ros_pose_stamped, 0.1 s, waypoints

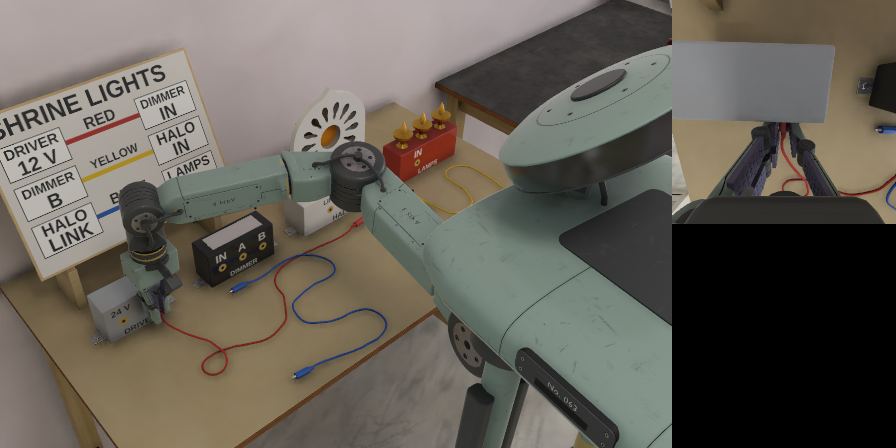R 723 352 54, 8 2 -100, 16 -99 0, 12. Base. Camera -247 599 1040, 64 -43 -64, -55 -83 0
pose: {position: {x: 0.7233, y: 0.3516, z: 0.0535}, orientation: {x: -0.996, y: -0.078, z: -0.040, w: 0.005}}
gripper: {position: 0.0118}
base: {forward: 0.0000, left: 0.0000, turn_left: 0.000}

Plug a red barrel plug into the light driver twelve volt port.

pose: {position: {x: 0.7257, y: 0.3504, z: 0.0539}, orientation: {x: -0.996, y: -0.077, z: -0.043, w: 0.002}}
gripper: {position: 0.0280}
base: {forward: -0.0003, left: -0.0004, turn_left: 0.000}
